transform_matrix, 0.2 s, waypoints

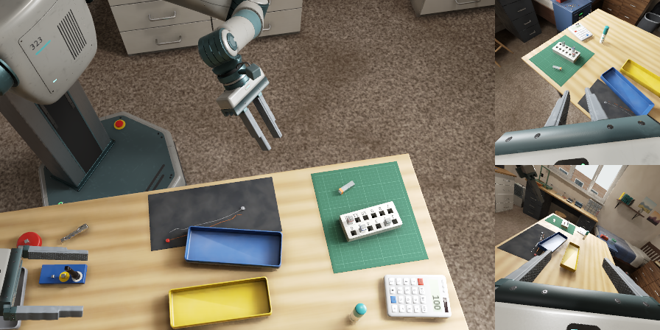R 501 -462 216, 81 49 -33, 58 -74 34, 128. L 690 40 171, 60 -20 -77, -14 -98 15, 38. Camera 963 -528 1221, -24 40 -88, 89 46 -4
right matrix: 0.076 0.583 0.809 0.501 0.468 -0.737 0.487 -0.462 0.881 0.342 -0.329 0.216; gripper: 0.128
left matrix: 0.786 -0.136 0.604 0.690 -0.015 -0.979 -0.202 0.040 0.619 0.149 -0.771 0.171; gripper: 0.038

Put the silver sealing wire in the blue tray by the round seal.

right matrix: 0.074 0.583 0.809 0.501 0.468 -0.737 0.488 -0.461 0.880 0.343 -0.328 0.216
left matrix: 0.819 0.209 0.535 0.686 0.230 -0.973 0.029 -0.017 0.526 0.100 -0.844 0.128
